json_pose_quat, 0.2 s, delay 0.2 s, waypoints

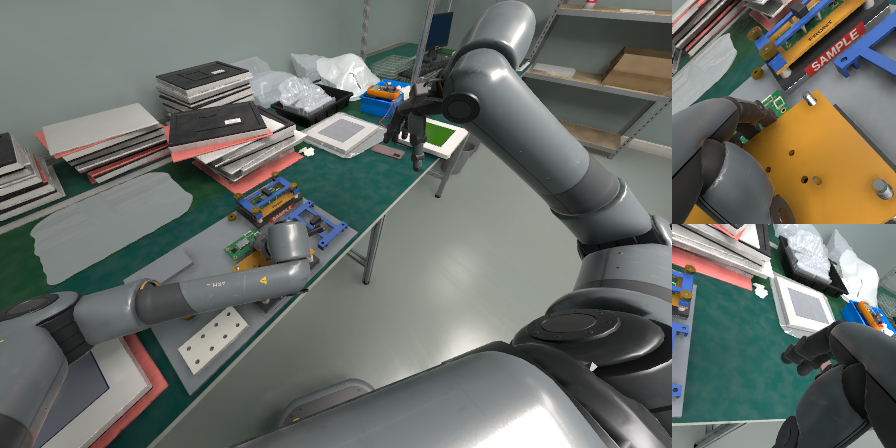R 505 -291 334, 0 0 -100, 100 0 0, 96, tips 17 -13 122, 29 106 123, 6 107 125, -18 107 121. L 493 27 66, 1 0 -100, -86 -51 -1, 96, tips 20 25 116, 30 -118 117, 6 -112 120, -19 -114 117. Base. Camera 125 -23 596, 63 -19 -75, -29 -96 0
{"right": {"position": [0.505, -0.291, 0.334], "rotation": [0.000, -0.707, -0.707, 0.000], "gripper": 0.096, "thumb": [0.017, -0.013, 0.122], "index": [0.029, 0.106, 0.123], "middle": [0.006, 0.107, 0.125], "ring": [-0.018, 0.107, 0.121]}, "left": {"position": [0.493, 0.027, 0.066], "rotation": [0.001, -0.869, 0.496, -0.004], "gripper": 0.096, "thumb": [0.020, 0.025, 0.116], "index": [0.030, -0.118, 0.117], "middle": [0.006, -0.112, 0.120], "ring": [-0.019, -0.114, 0.117]}, "base": [0.000, 0.000, 0.000]}

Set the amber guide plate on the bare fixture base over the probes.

{"left": {"position": [0.492, 0.026, 0.059], "rotation": [-0.001, -0.866, 0.499, -0.014], "thumb": [0.019, 0.021, 0.118], "index": [0.030, -0.115, 0.119], "middle": [0.006, -0.113, 0.120], "ring": [-0.019, -0.112, 0.118]}, "base": [0.000, 0.000, 0.001]}
